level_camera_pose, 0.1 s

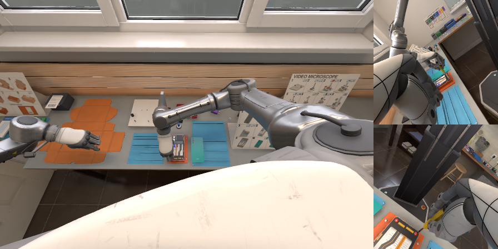R -83 714 231, 1 100 -3, 8 -4 -100, 4, tips 17 42 133, 26 62 135, 7 62 135, -11 36 73. L -408 597 217, 30 95 0, -95 30 0, 0, tips 23 -48 87, 19 -50 134, 6 -47 80, -11 -44 71. Base. Head -18 60. Camera 838, 0 87 50, 100 0 0
R479679308501600497508496400004t500500500i500500500m500500500r500500500 L398649304530595500405530500000t500500500i500500500m500500500r500500500 B500500500 E500500

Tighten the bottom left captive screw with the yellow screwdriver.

R479679308502600497532496405000t503518493i498490497m500490495 Li499499500 E501500
